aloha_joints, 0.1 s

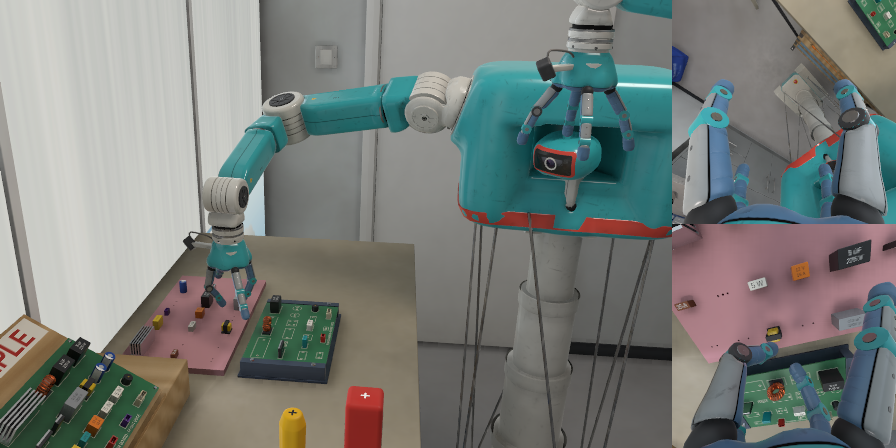R joints -27 79 7 96 -100 72 50, 245 -632 928, 1 1 -100, -59 81 0, 22, tips 0 -18 123, 96 0 108, 0 18 123, -93 0 111. L joints 118 22 -69 81 -63 98 -2, 349 -56 1304, 0 0 -100, 0 -100 0, 126, tips 0 73 123, 73 0 123, 0 -73 123, -73 0 123. Torso joints 570. Base. Camera 1305 -225 1512, -92 -17 -35, -19 98 2
[2.057, 0.381, -1.199, 1.407, -1.099, 1.713, -0.042, 1.00, 0.000, 0.073, 0.123, 0.073, 0.000, 0.123, 0.000, -0.073, 0.123, -0.073, 0.000, 0.123, -0.464, 1.371, 0.120, 1.669, -1.747, 1.251, 0.875, 0.18, 0.000, -0.018, 0.123, 0.096, 0.000, 0.108, 0.000, 0.018, 0.123, -0.093, 0.000, 0.111, 0.570, 0.000, 0.000, 0.000]

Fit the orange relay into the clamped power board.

[2.057, 0.380, -1.199, 1.406, -1.099, 1.713, -0.043, 1.00, 0.000, 0.073, 0.123, 0.073, 0.000, 0.123, 0.000, -0.073, 0.123, -0.073, 0.000, 0.123, -0.442, 1.353, 0.118, 1.489, -1.733, 1.267, 1.025, 0.18, 0.000, -0.018, 0.123, 0.096, 0.000, 0.108, 0.000, 0.018, 0.123, -0.097, 0.000, 0.107, 0.570, 0.000, 0.000, 0.000]
